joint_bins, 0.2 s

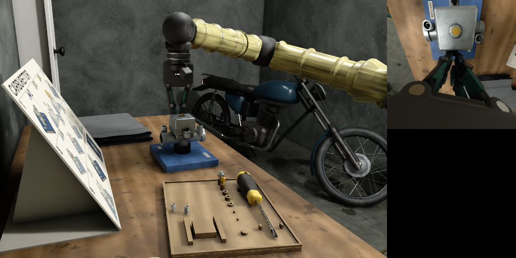R joints 105 55 89 105 101 98 -37, 716 -282 927, 1 0 -100, 100 -4 1, 8. Torso joints 448. Camera 746 655 1164, -8 -96 -28, -100 8 1

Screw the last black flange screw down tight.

125 127 131 126 127 129 80 52 128
